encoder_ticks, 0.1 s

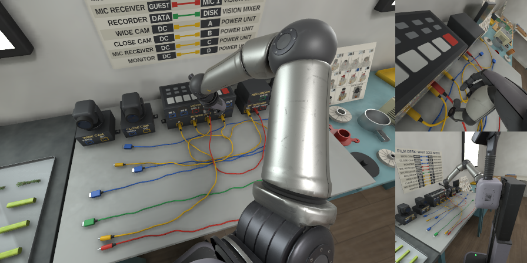R joints 139 37 4 98 102 56 -32, 487 -376 112, 26 12 -96, -32 -93 -20, 11, tips 13 23 90, 14 56 92, 6 37 56, -9 35 50. Torso joints 825. Base. Head -35 52. Camera 113 -46 631, 50 -35 -79, -57 -82 0
3632,2469,2095,3167,3205,2682,1680,11,13,23,90,14,56,92,6,37,56,-9,35,50,825,0,0,2048,1650,2640

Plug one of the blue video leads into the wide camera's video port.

3756,2451,2047,3317,3182,2715,1746,23,13,15,92,13,63,92,6,37,60,-8,34,55,825,0,0,2048,1652,2640
